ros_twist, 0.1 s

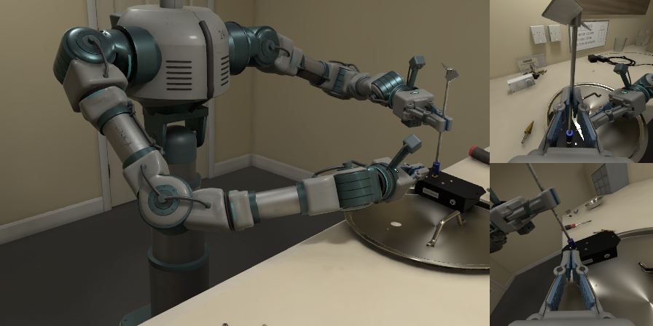R 520 227 77, 4 100 -8, 90 -7 -43, 1. L 530 280 171, 87 -47 -14, -49 -87 -10, 3. Base. Camera 964 -669 414, -69 65 -33, 68 73 2

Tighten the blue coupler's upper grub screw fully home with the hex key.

right_twist: {linear: {x: 0.005, y: 0.001, z: -0.002}, angular: {x: -0.03, y: -1.88, z: 0.13}}
right_gripper: {position: 0.000}
left_twist: {linear: {x: 0.000, y: 0.000, z: 0.000}, angular: {x: 0.00, y: 0.00, z: 0.00}}
left_gripper: {position: 0.000}
cmd_vel: {linear: {x: 0.000, y: 0.000}, angular: {z: 0.00}}
